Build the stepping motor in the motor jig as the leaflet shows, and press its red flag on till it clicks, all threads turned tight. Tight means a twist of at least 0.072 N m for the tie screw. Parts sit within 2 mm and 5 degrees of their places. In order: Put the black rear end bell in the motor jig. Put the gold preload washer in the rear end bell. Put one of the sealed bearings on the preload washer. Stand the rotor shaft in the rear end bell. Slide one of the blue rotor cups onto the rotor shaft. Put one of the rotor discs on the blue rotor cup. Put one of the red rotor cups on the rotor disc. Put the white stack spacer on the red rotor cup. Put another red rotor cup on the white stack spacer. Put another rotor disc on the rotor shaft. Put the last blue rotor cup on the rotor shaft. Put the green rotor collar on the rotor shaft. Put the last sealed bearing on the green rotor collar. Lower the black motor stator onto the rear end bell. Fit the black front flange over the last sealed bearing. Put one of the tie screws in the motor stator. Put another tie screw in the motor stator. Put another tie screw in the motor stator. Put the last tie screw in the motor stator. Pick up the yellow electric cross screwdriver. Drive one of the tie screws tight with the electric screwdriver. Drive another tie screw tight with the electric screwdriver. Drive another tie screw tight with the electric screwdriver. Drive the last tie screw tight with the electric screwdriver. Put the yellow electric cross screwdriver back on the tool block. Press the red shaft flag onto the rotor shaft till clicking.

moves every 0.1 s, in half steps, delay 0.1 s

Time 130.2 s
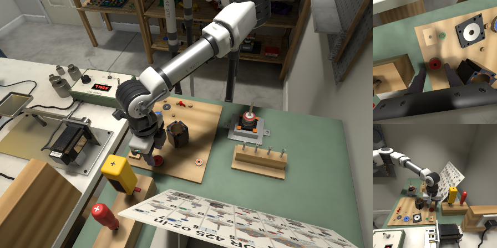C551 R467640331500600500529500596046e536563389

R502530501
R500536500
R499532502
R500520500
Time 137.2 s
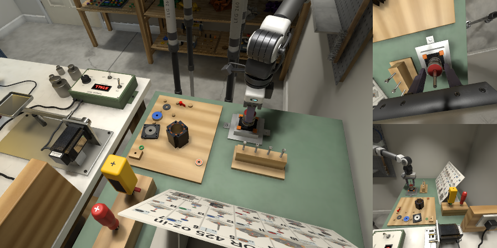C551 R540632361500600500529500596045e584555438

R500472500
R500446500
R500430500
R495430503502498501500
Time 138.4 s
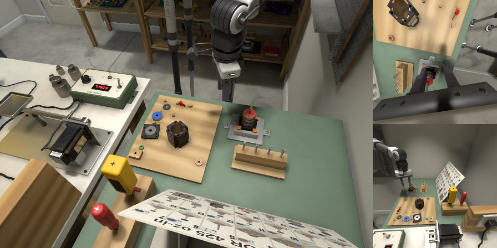C551 R517618370500600500481500598039e579545434

R394536542500434500500e464496439
R396540540500436500500e466526432
R396542540499436502500e461534428
R399546539499440502500e449526426
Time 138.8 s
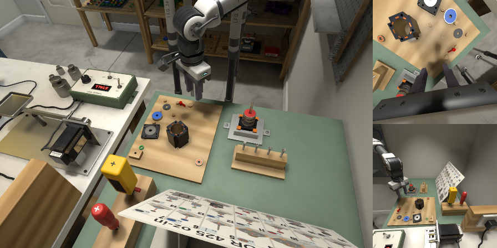C551 R495626379501600500439500579039e572546422

R406546537498446499500e441518426
R420548531500466500500e444520435
R439544524
R465538513
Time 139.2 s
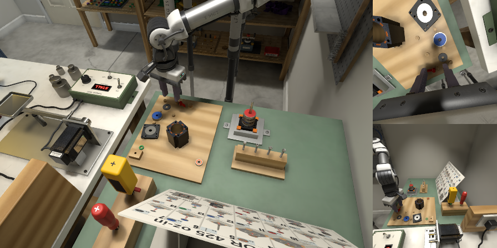C551 R476635386500600500415500553039e561550407

R486526506
R498514501
hold
hold
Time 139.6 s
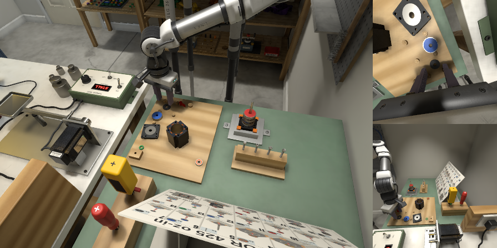C551 R472641388500600501415500553039e557553402

hold
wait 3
R500510500
R501520502
R501530502
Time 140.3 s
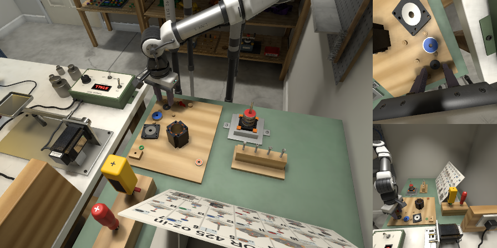C551 R472642388500600500415500553039e557554402

R499534502
R500530500
R500520500
R500510500
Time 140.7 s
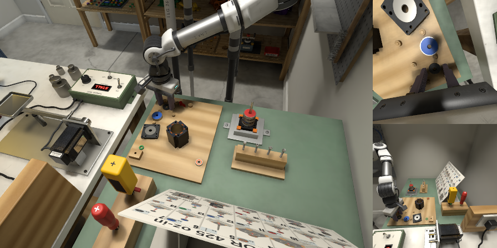C551 R472648389500600501415500553039e556557401

hold
hold
R500502500498500499486
hold
R500502500500500500500
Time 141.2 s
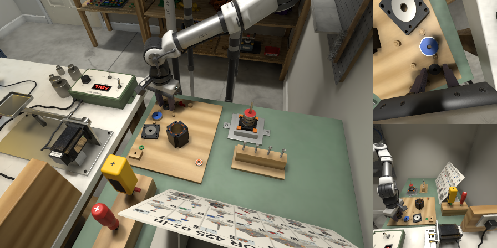C551 R472649389500600500415500553039e556558401

hold
hold
hold
hold
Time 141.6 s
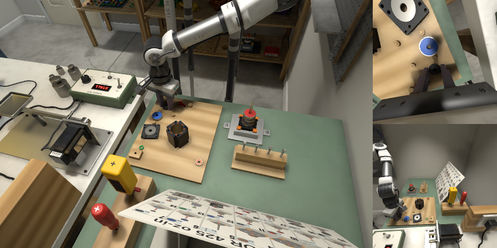C551 R472649389500600500415500553029e556558401

hold
R502490499
R505478497500502500500
R521460492500512500500
R542448485500526500500
R564442475500540500500
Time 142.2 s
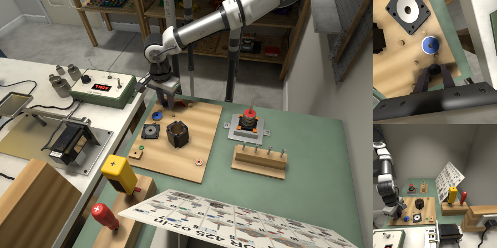C551 R473645388500600500417500555029e558555403

R580442469500548500500
R590446464501552498500
R592448463501556498500
R592452463502558501500
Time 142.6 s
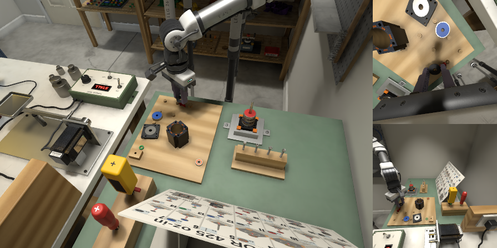C551 R489633382500600500438500578029e569548416

R594454463502558501500
R596456464500558500500
R597458462501560498500
R597462462501560498500
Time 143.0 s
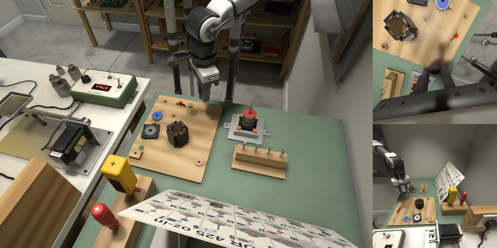C551 R508623374499600500474500597029e578547430

R595464461500560500500
R594468463500556500500
R589474466500550500500
R576486470501532498500
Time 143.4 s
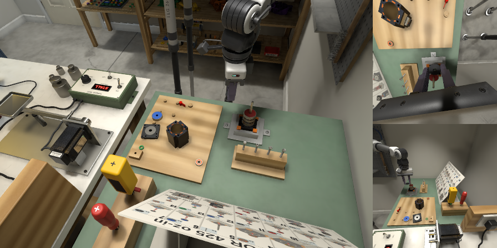C551 R527616366499600500515500599029e583549438

R559496476
R536506486
R516512494
R502512499
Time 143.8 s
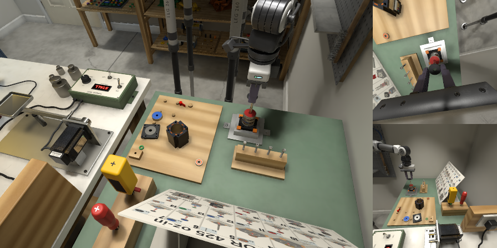C551 R540614361500600501529499596029e584550440

hold
hold
hold
hold
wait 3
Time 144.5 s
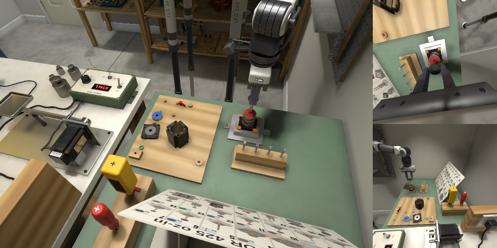C551 R540616361500600500529500596029e584551440

hold
R501510498
R501522498
R501538498
R500548500
R500552500
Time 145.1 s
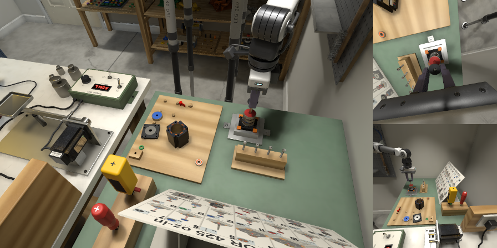C551 R540620360500600500528500596029e584553439

R500548500
R500536500
R500524500
hold
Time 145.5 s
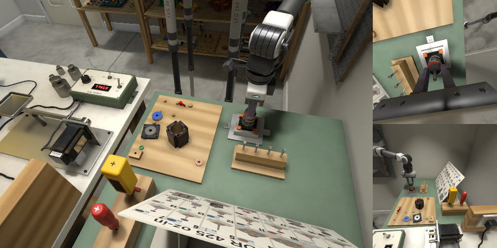C551 R540630360500600501528499596029e585558439

hold
hold
R500502500500500500510
R500502500500500500508
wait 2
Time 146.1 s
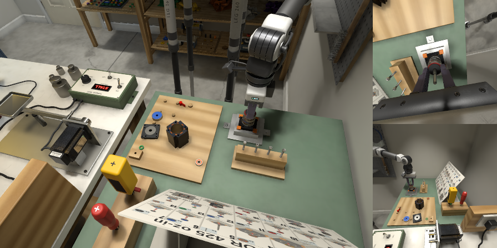C551 R540631360500600500528500596029e585558438

hold
R500500500
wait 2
R500490500
R500476500
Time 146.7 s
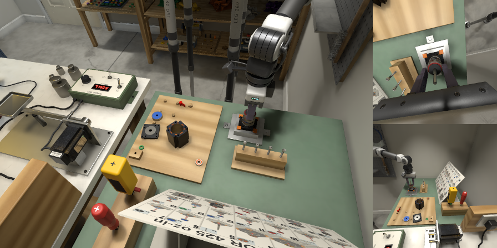C551 R540631360500600500528500596037e585558438

R500454500
R500438500
R496436501
R489448503500496500510
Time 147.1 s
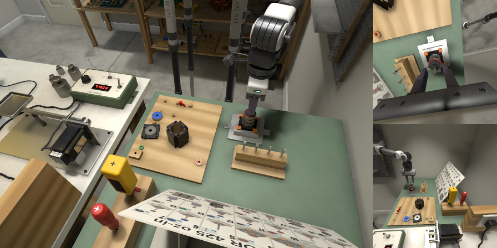C551 R540623360500600500529500596037e584554439

R467468507500486500500
R440484512500476500500
R414500516500466500500
R400510520500460500500
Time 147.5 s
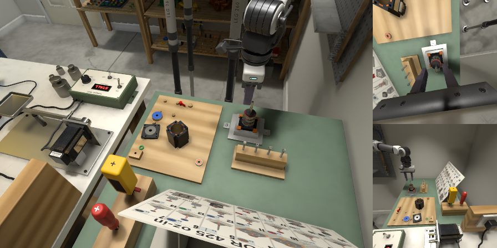C551 R534615362500600500520500598044e583549438

R396518521500458500500
R394522521500458500500e472498448
R394526521500458500500e467500442
R394530521499458502500
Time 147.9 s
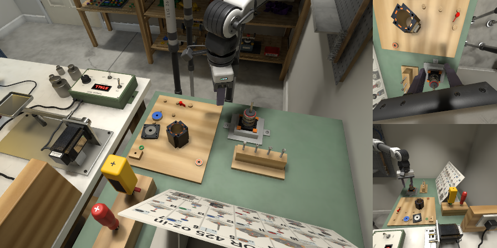C551 R513618366501600500491500600047e577547429

R396532521499458502500
R398532520498458501500
R398534520498458499500
R398536520500458500500
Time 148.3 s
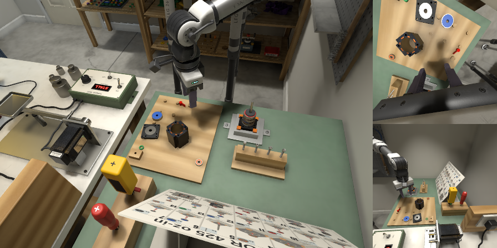C551 R492624371500600500463500593047e568546416

R403540519500464500500
R409542517499470502500
R425542515499482502500
R444540513
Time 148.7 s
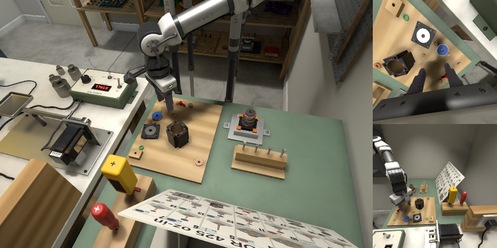C551 R472632375500600500440500580047e555548402

R469532507
R489524501
R500512500
R500504500
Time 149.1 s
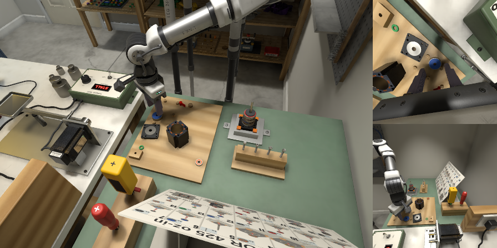C551 R464639377500600500438500578047e548552397

hold
hold
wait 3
R500508500500494500500
R500518500500488500500
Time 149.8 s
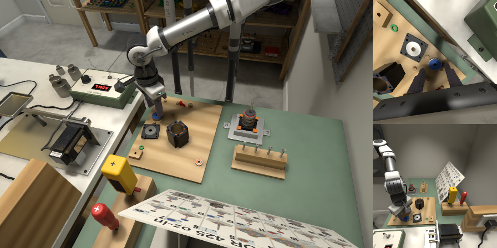C551 R464640377500600500438500578047e548552397

R500530500500488500500
R500534500500490500500
R500530500
R500520500
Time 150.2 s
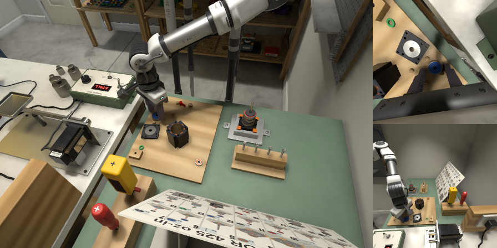C551 R464645377500600500432500574047e547555396

R500510500
hold
hold
R500500500500500500486
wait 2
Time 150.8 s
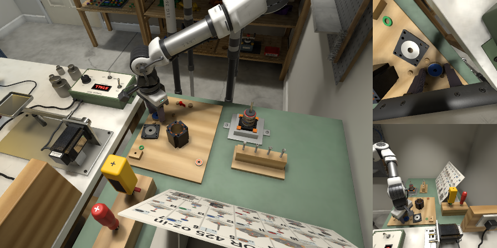C551 R464648377500600500432500573047e547556395

hold
hold
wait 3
R500488500
R502474501
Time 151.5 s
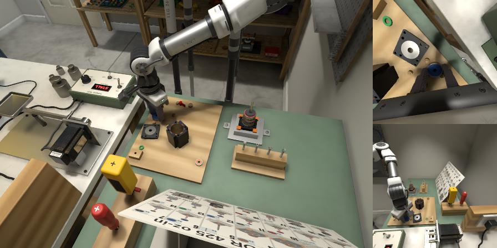C551 R464648377500600500432500573037e547556395

R515458498500506500500
R533448495500514500500
R562442487500526500500
R584442483500536500500
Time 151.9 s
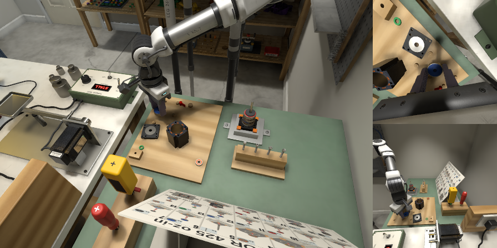C551 R467640376500600500435500576037e550552398

R599444481502542501500
R604448481502546499500
R605452477501548498500
R607454477501548498500
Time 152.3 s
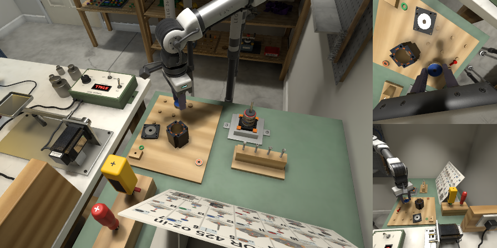C551 R488627372500600500463500593037e565547412

R608456480500548500500
R609460478500548500500
R609462478500548500500
R609464478501548498500
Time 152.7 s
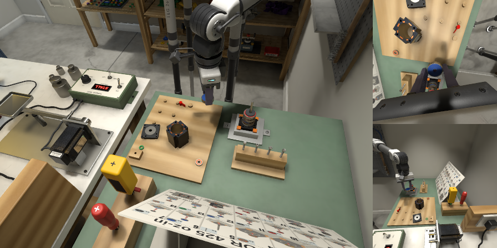C551 R510619367500600500495500600037e576546427

R609468478501548498500
R602474478500544500500
R589484482500528500500
R571494486
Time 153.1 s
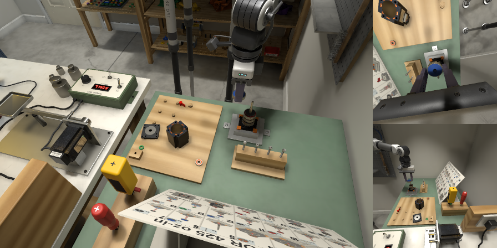C551 R532613362499600500526500596037e582547437

R544506492
R520514496
R505512497
hold
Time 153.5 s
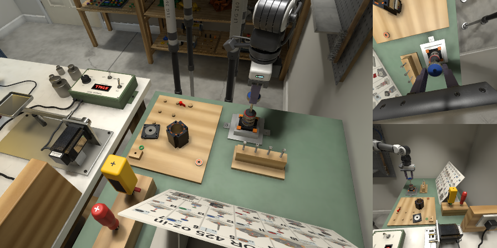C551 R540614361500600500528500596037e584549441

hold
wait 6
R500510500
R501522502
R499536502
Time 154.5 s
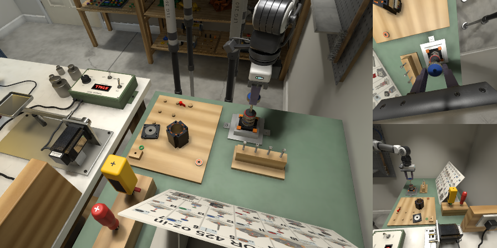C551 R540615360500600500528500596037e584550440

R500544500500502500500
R500548500
R500546500
R500534500
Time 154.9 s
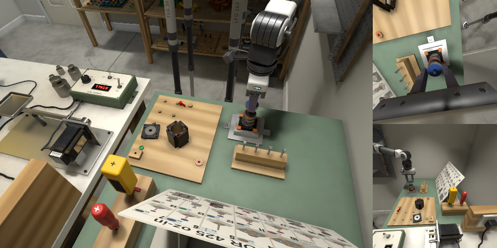C551 R540623361500600500529500596037e584554440

R500522500
hold
hold
hold
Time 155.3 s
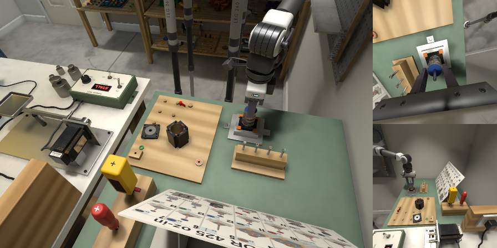C551 R540628361500600500529500596037e585556439

R500502500502500501510
R500502500502500501508
hold
hold
hold
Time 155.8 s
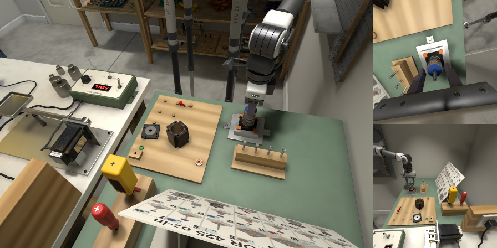C551 R540629361500600500529500596045e585557439

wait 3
R500488500
R500472500
R500452500
R498440499498498499480
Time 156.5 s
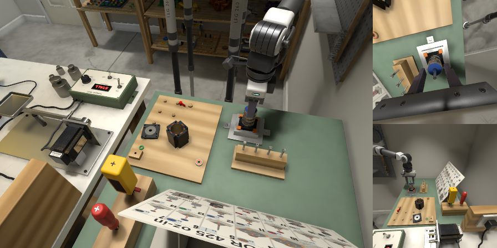C551 R540626361500600500529500596045e585555439

R488444499500492500500
R470458495500484500500
R439476486500470500500
R411490482500456500500
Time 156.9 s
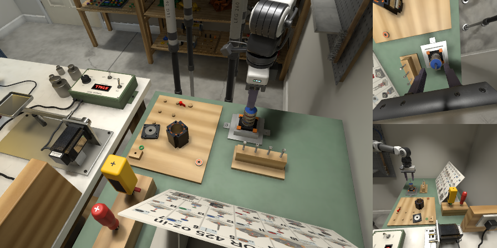C551 R537616360500600500524500597037e583550439

R394504479500446500500
R387512479500442500500
R385516479500440500500
R386518477500440500500
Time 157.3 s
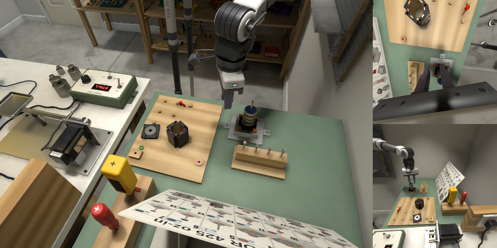C551 R517615356500600500489500599025e575546426

R386522477498442499500
R388526477498442499500
R388528477498442501500
R388530477498442501500
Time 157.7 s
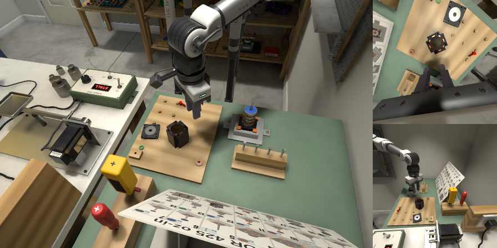C551 R494620352501600500450500586025e562545410

R390534478499442502500
R392538478500444500500
R396544479500452500500
R401550481498464499500
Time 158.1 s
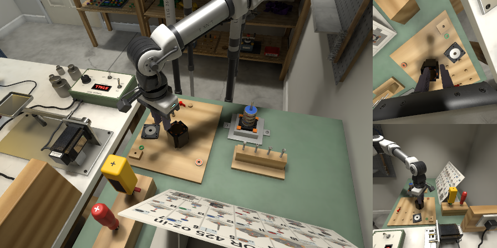C551 R471627348500600501420500560025e545547397

R423552486498480501500
R445552490
R473542494
R488530499500500500500
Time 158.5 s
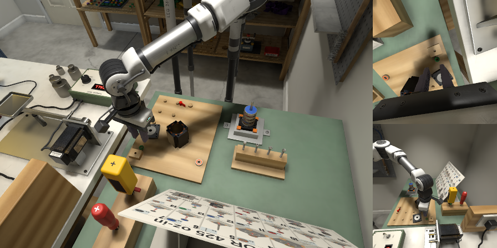C551 R456636345500600500411500545025e531553388

R499514498
R500504500
hold
hold
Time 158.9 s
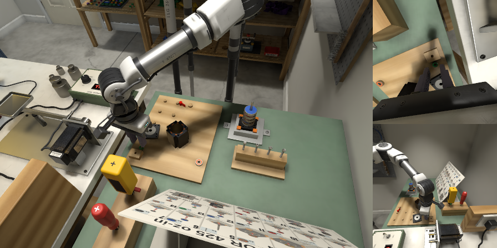C551 R453641345500600500411500545025e529556387

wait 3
R500508500500494500500
R500518500500488500500
R499530502500488500500
R499536502500490500500
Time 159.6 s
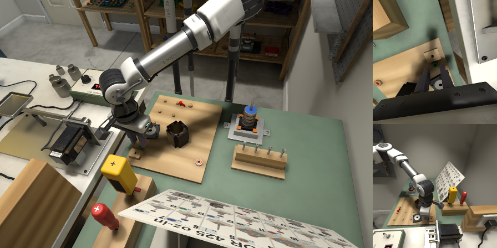C551 R453643345500600500409500541025e529556387

R500530500
R501522498
hold
hold
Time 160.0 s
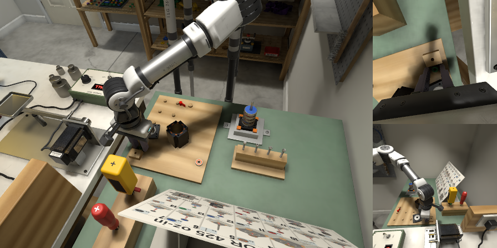C551 R453649345500600500407500537025e528559386

R499500502500500500486
hold
hold
hold
hold
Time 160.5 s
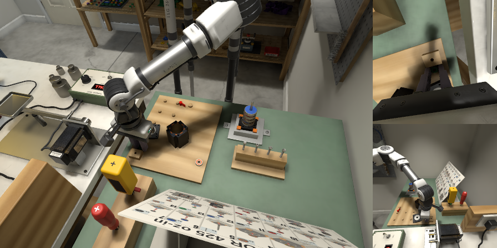C551 R453649345500600500407500537014e528560386

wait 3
R500490500
R504474499
R514450502500506500500
R530432505500516500500
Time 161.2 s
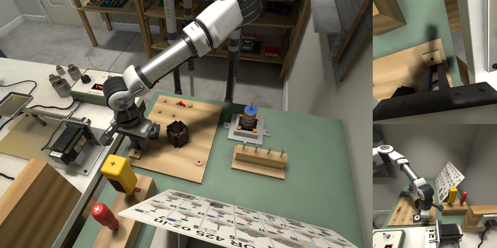C551 R453647345500600500407500537014e529558387

R553424510500530500500
R577430514500542500500
R594438520500550500500
R600446521502554501500
